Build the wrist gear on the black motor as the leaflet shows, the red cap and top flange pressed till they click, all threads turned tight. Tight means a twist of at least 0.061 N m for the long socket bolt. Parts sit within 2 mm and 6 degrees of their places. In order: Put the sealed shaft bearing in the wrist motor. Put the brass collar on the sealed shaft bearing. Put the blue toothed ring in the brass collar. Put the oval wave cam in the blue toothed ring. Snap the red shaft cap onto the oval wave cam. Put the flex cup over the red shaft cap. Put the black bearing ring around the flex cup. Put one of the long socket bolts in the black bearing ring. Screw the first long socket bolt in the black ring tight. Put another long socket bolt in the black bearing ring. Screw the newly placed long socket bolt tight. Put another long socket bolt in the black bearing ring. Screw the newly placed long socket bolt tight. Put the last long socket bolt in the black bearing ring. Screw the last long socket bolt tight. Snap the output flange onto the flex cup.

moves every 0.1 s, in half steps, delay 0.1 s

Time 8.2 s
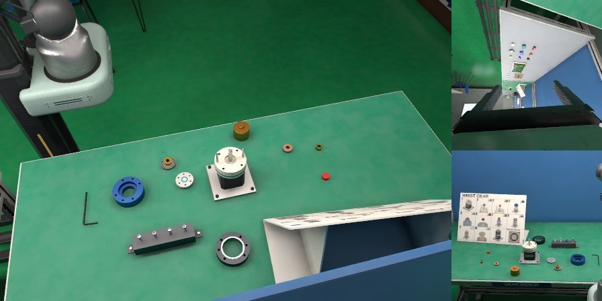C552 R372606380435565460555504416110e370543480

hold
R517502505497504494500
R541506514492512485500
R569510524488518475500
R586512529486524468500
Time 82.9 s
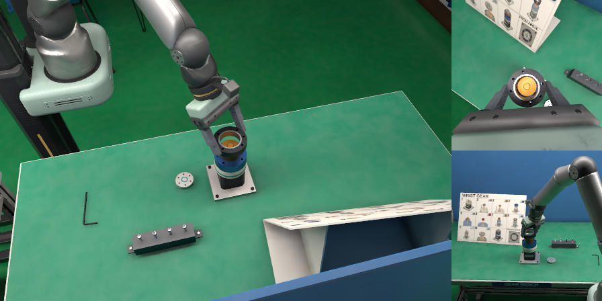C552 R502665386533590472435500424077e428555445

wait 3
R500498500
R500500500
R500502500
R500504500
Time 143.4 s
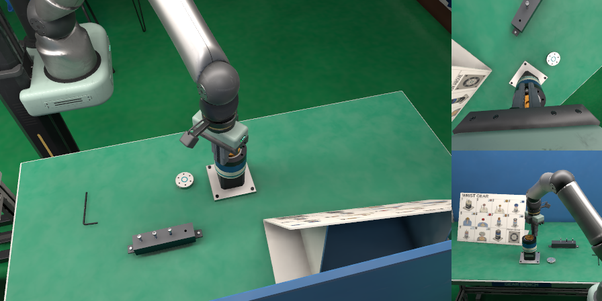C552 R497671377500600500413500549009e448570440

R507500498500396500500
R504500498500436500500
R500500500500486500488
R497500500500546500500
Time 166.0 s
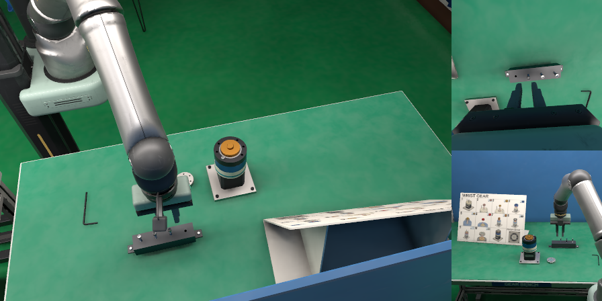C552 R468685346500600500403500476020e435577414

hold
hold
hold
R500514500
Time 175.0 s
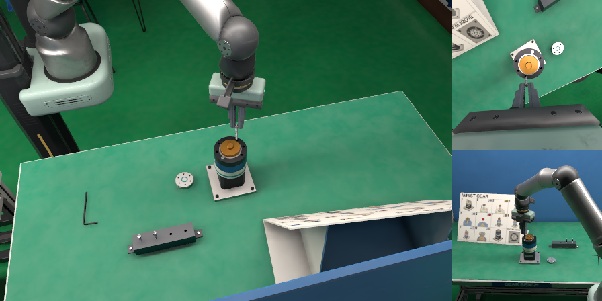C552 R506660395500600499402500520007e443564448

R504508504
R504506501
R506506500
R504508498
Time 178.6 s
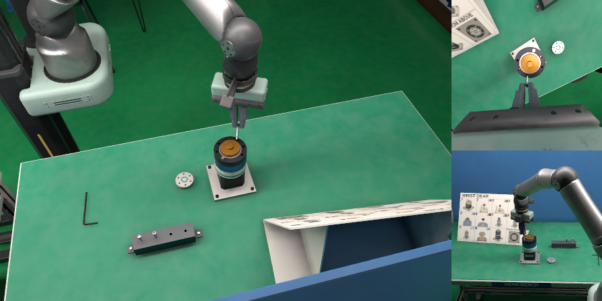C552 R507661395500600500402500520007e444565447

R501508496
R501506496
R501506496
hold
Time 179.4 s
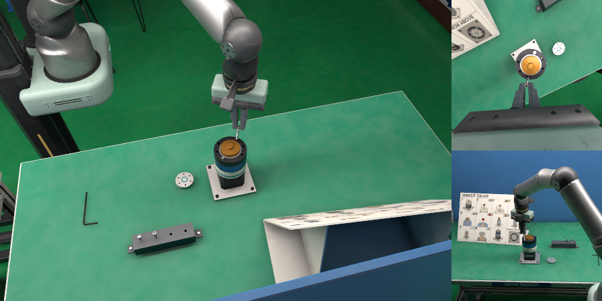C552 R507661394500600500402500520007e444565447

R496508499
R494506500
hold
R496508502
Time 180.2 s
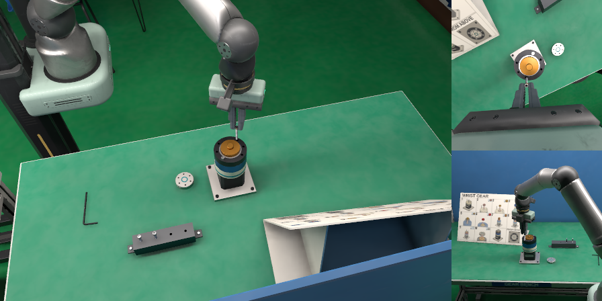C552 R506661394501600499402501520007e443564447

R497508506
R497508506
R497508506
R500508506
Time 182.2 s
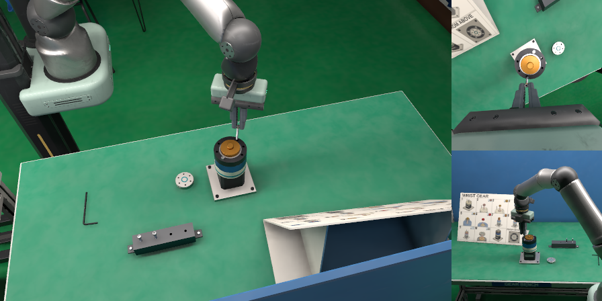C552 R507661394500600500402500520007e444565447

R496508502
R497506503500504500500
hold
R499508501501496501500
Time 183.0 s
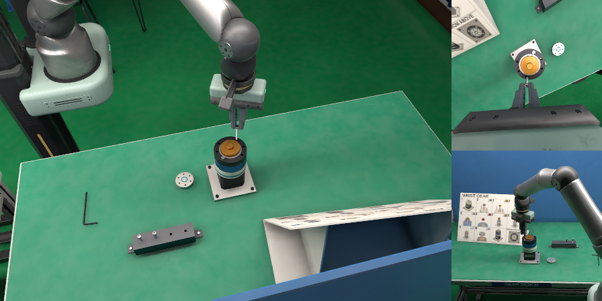C552 R507661394500600499402500519007e444564447

R502508504
R502506504501498499500
R500508503501494499500
R501508501
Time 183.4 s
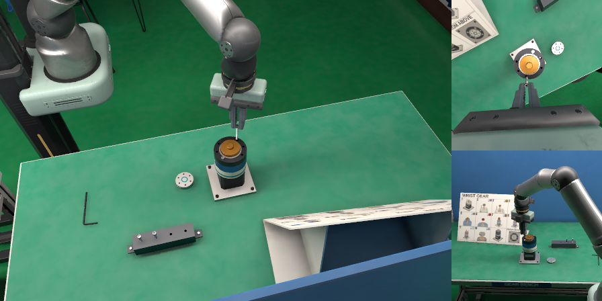C552 R507661395500600499402500521007e444564447

R503506500501500501500
R503508500501506501500
hold
R500506500500500500500
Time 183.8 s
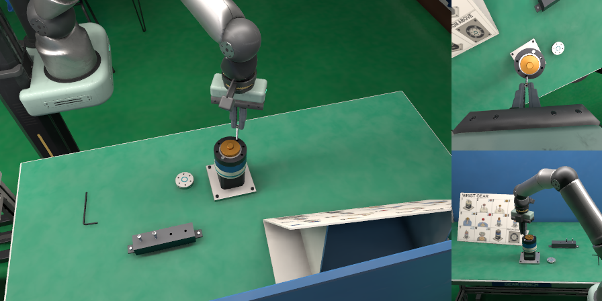C552 R507661395500600500402500521007e444564447

R501506499500494500500
R500508497500492500500
R499508499500498500500
R497506500500506500500
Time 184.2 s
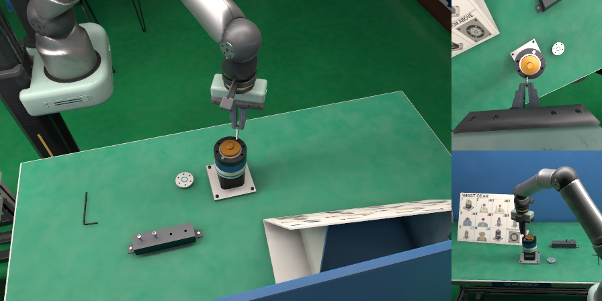C552 R507661394500600500402500518007e444565447

R497506500500508500500
R497508500500502500500
R497508503501496501500
R497506503501492501500
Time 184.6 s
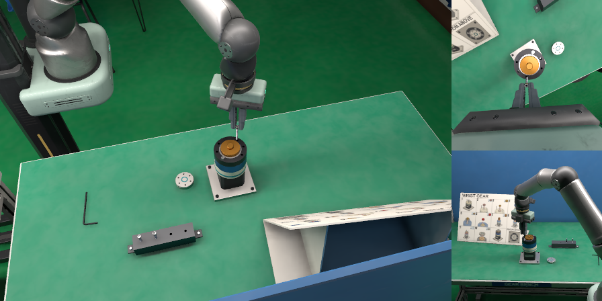C552 R507661394501600499402501522007e444564447

R499508504501496501500
R500508506501504501500
R502508504501508501500
R502506504
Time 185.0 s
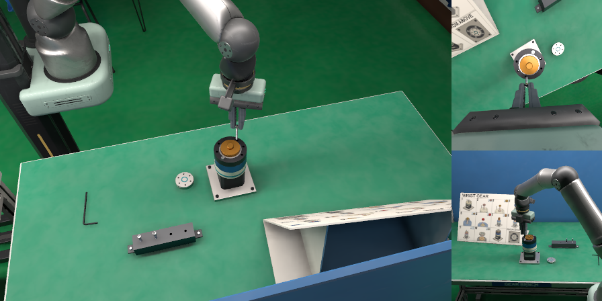C552 R506661395500600499402500521007e444564448

R503508503501496499500
R504508504501492499500
R504508501
R504506498501502501500
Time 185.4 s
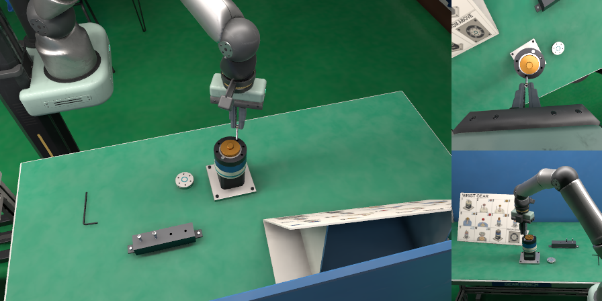C552 R507661395500600500402500519007e444564447

R503506497500506500500
hold
R500508497500498500500
R498508496500494500500
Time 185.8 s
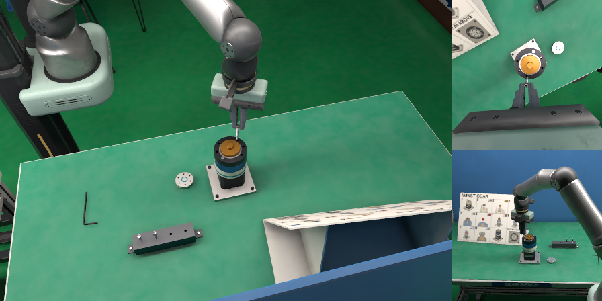C552 R507661395500600500402500522007e444565447

R497506497
R497506500
R496506502500504500500
R494508503501506501500
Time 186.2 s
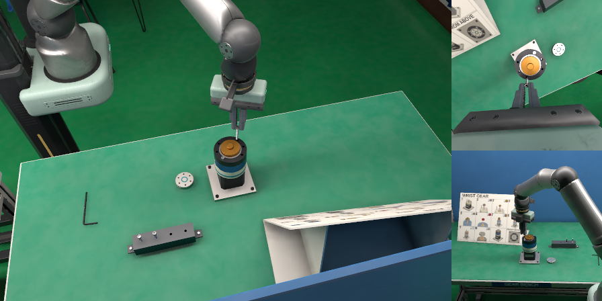C552 R507661394500600499402500519007e444564447

R497508503501502501500
R497506503501496501500
R499508504501494501500
R499508507
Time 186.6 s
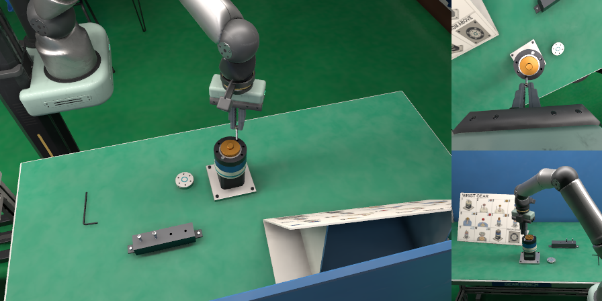C552 R506661394500600499402500520007e443564447

R502508507501504501500
R500508506501508501500
R502508504
R502508504501496499500
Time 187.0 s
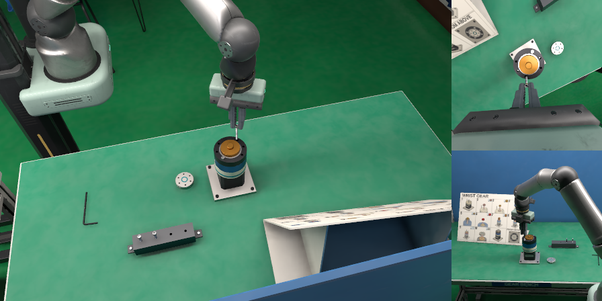C552 R506661395500600499402500522007e444564448

R503508503501490499500
R504506501501494501500
R504508501501502501500
R504508501501508499500
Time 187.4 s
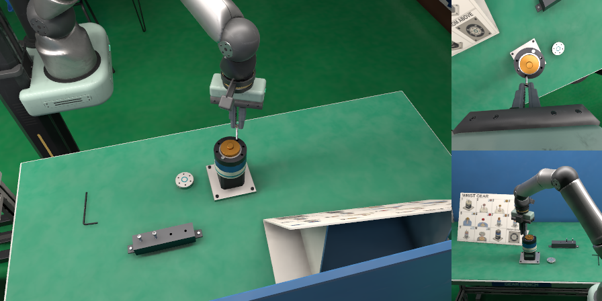C552 R507661395500600500402500519007e444564447

R503508500
R504506498500498500500
R504506498500492500500
R501508499
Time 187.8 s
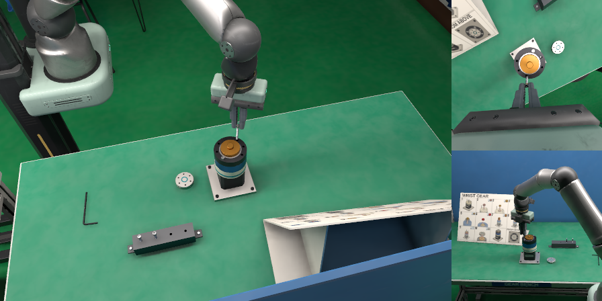C552 R507661395500600500402500521007e444565447

R500508497500502500500
R500506497500506500500
R498506496500506500500
R497506497500500500500
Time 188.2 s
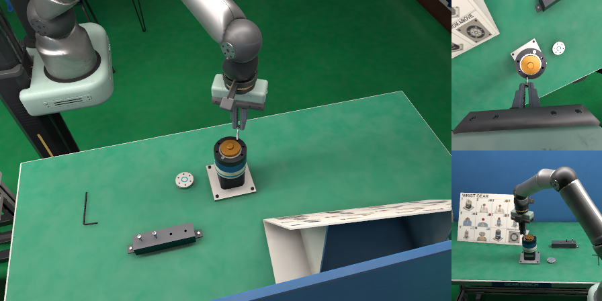C552 R507661394500600500402500521007e444565447

R499508499500494500500
R497508500500494500500
hold
R496506502501504501500
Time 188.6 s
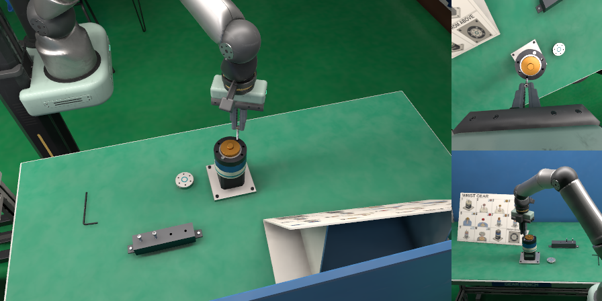C552 R507661394501600500402501519007e444565447

R496506502501508501500
R497508503501502501500
R497508503501496501500
R497506503501494501500
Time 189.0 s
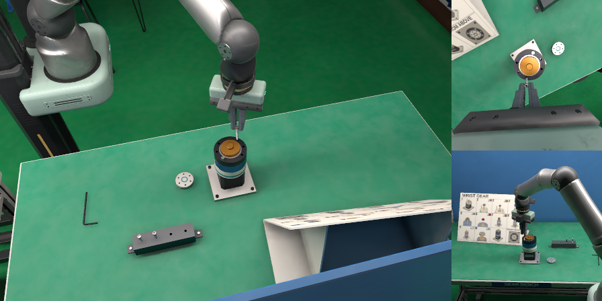C552 R506661394501600500402501521007e444564447

R496506504
R497508506501500501500
hold
hold
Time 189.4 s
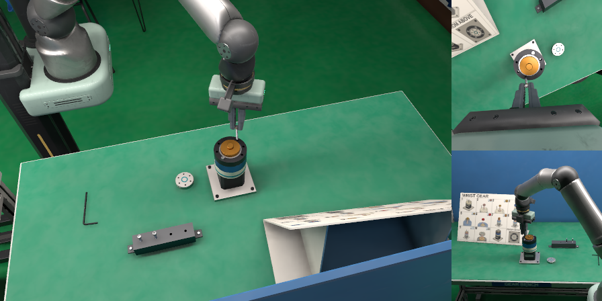C552 R506661394501600500402501519007e443564447

hold
R499508501501502501500
hold
hold
R497508503
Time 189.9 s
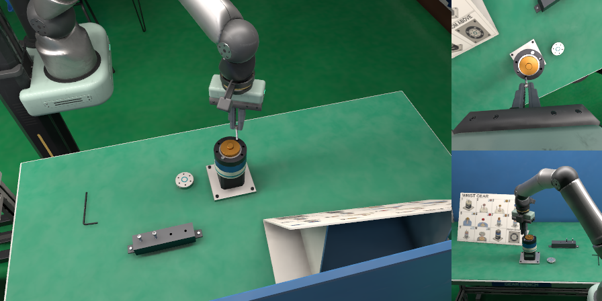C552 R506661394501600500402501520007e444564447

hold
R500508503
R502508504
R503508503
R503508500
R500508500
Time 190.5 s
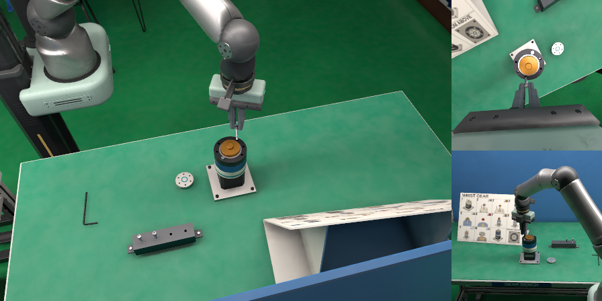C552 R506661394500600500402500520007e444564447

R499508499
R497508497500500500500
R496506499
R494506503
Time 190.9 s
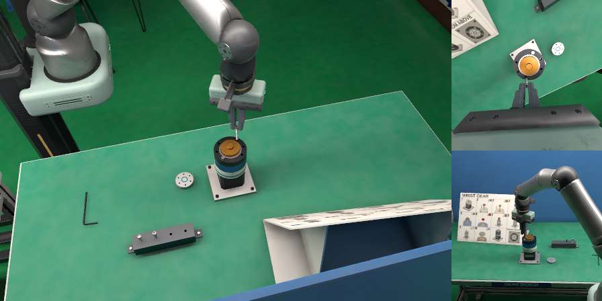C552 R506661394500600500402500520007e444564447

hold
R496508504
R499508507
hold
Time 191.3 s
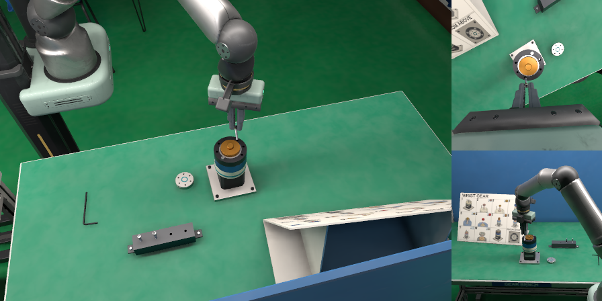C552 R506661394501600499402501520007e443564447

R503508506
R503508506
R504508504
R504508501
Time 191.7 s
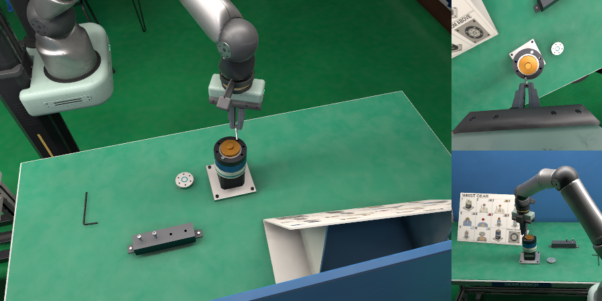C552 R506661395500600499402500520007e443564448

R504508501
R504508498
hold
R500506497
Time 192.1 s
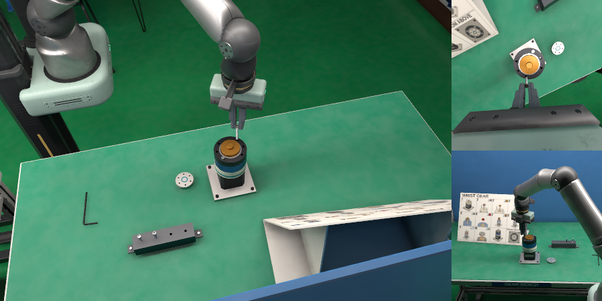C552 R507661395500600500402500520007e444564447

R501506496
R500508494
R497506497
hold
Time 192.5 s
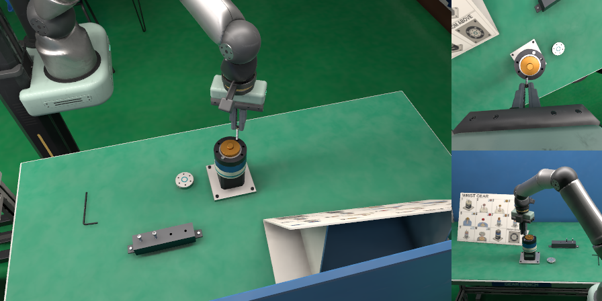C552 R507661394500600500402500520007e444565447

R500506500
hold
R501508499
hold
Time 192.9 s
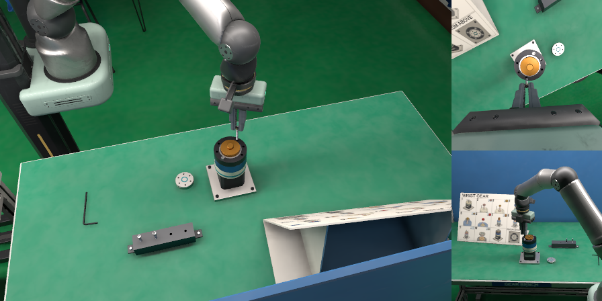C552 R507662394500600500402500520007e444565447

hold
R499506501
R497506503
R494508503
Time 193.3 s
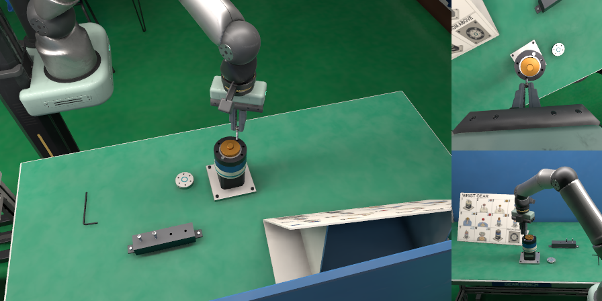C552 R507662393500600500402500520007e444565447

R494506503
hold
R500508503
R501508501
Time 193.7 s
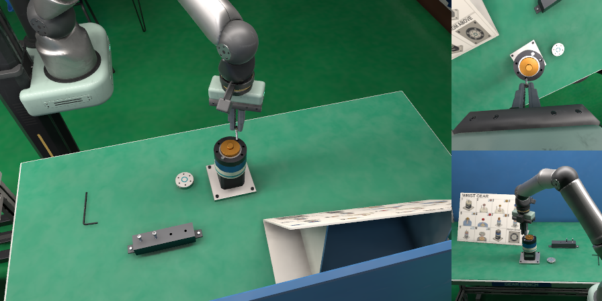C552 R506662394501600499402501520007e444564447

hold
hold
R500508503
R497508503
R496508504
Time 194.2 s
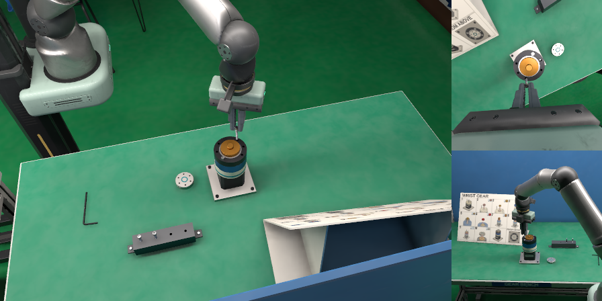C552 R506662394500600500402500520007e444564447

R495508506
R496508507
R496508507
R497508509
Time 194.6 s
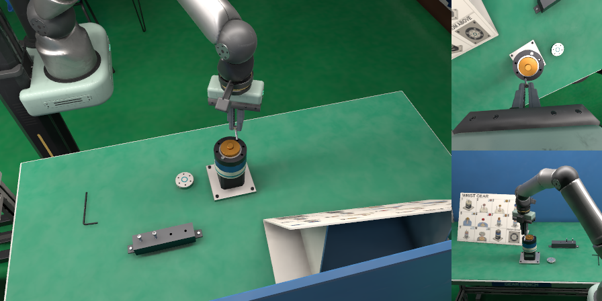C552 R505662394501600499402501520007e443564447

R499508507
R500508506
R502508504
R502506504
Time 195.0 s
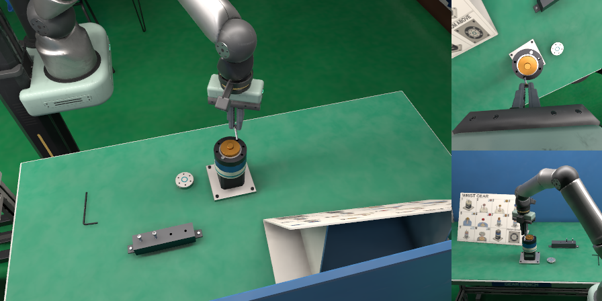C552 R505662395501600499402501520007e443564448

R503508506
hold
R503508503
R504508501
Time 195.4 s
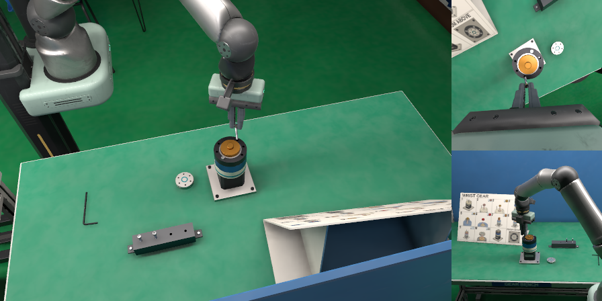C552 R506662395500600499402500520007e443564448

hold
R503508500
R504506498
hold
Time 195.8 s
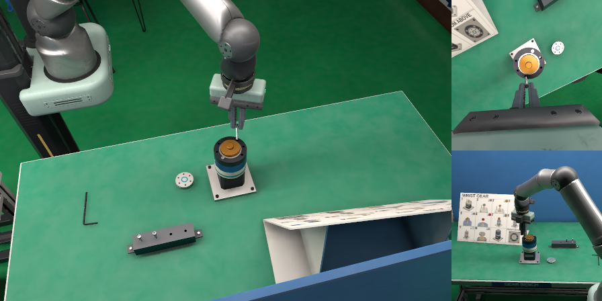C552 R506662395500600500402500520007e444564448

R501508499
R503508497
hold
R501506496
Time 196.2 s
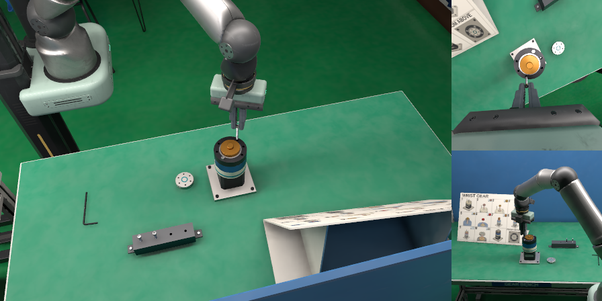C552 R507662395500600500402500520007e444565447

hold
R500506497
R499508499
R499506499
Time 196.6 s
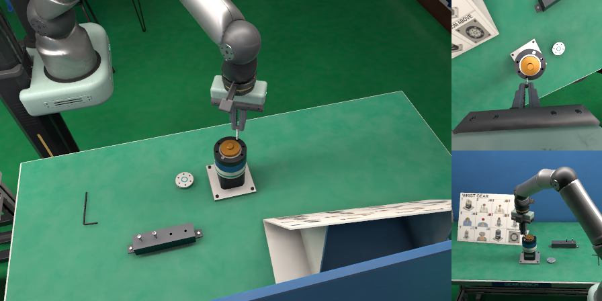C552 R507662394500600500402500520007e444565447

R497506497
hold
R496508499
R499506501
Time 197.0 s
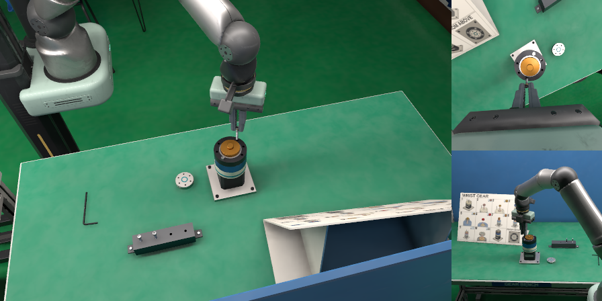C552 R507662393500600500402500520007e444565447

hold
hold
R500508503
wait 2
R497506503
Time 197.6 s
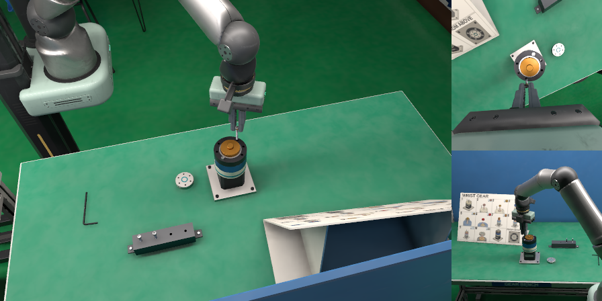C552 R506662393500600499402500520007e444565447

R496506504
R494508503
R496508504
R496506504
